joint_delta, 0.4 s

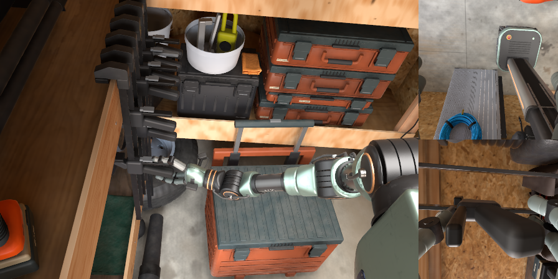R joints -12 31 58 -148 -33 -2, 472 -569 938, 96 -27 -9, -12 -11 -99, 75, tips 0 -45 144, 12 48 147, -12 48 147. L joints 14 125 137 125 -76 128, 307 327 1336, 0 0 -100, 0 -100 0, 126, tips 0 75 145, 12 -74 147, -12 -74 147. Torso joints 895. Camera 389 96 1901, -5 -63 -77, -100 -2 8

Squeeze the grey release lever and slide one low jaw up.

R492519557558558445504t500495502i500500500m500500500 L489510494504510491500
